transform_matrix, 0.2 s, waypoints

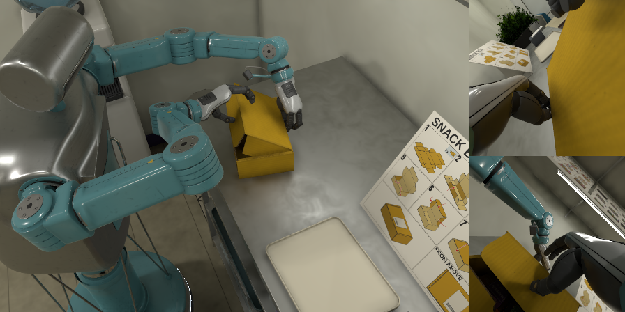R 502 129 1014, 62 23 -75, 71 25 66, 60, tips 15 9 124, 21 84 125, 4 84 126. L 639 141 911, 0 0 -100, -34 94 0, 0, tips 14 -41 124, 22 -51 125, 4 -49 125. Base. Camera 446 -764 1788, 2 68 -73, 99 -12 -8
right matrix: -0.342 0.705 0.621 0.502 0.940 0.253 0.230 0.129 0.005 0.662 -0.749 1.014; gripper: 0.060; thumb: 0.015 0.009 0.124; index: 0.021 0.084 0.125; middle: 0.004 0.084 0.126
left matrix: -0.939 -0.343 0.004 0.639 -0.343 0.940 0.000 0.141 -0.003 -0.001 -1.000 0.911; gripper: 0.000; thumb: 0.014 -0.041 0.124; index: 0.022 -0.051 0.125; middle: 0.004 -0.049 0.125
base: 0.000 0.000 0.000

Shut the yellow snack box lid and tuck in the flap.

right matrix: -0.342 0.666 0.663 0.507 0.940 0.245 0.239 0.129 -0.003 0.705 -0.710 1.003; gripper: 0.059
left matrix: -0.940 -0.342 0.003 0.639 -0.342 0.940 0.000 0.141 -0.003 -0.001 -1.000 0.911; thumb: 0.015 -0.044 0.123; index: 0.021 -0.049 0.125
